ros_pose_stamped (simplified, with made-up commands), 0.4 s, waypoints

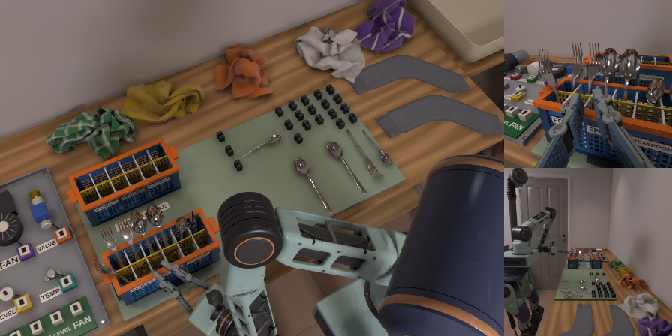R 331 404 989, 91 37 -19, 40 -89 20, 16. Base. Camera -107 456 2134, 44 -27 -86, -49 -87 2
pose: {position: {x: 0.3310, y: 0.4040, z: 0.9890}, orientation: {x: -0.739, y: -0.224, z: -0.633, w: 0.056}}
gripper: {position: 0.0164}
base: {forward: 0.0000, left: 0.0000, turn_left: 0.000}

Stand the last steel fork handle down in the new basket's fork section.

pose: {position: {x: 0.3733, y: 0.2815, z: 1.0016}, orientation: {x: -0.790, y: -0.098, z: -0.585, w: -0.159}}
base: {forward: 0.0001, left: 0.0004, turn_left: 0.000}
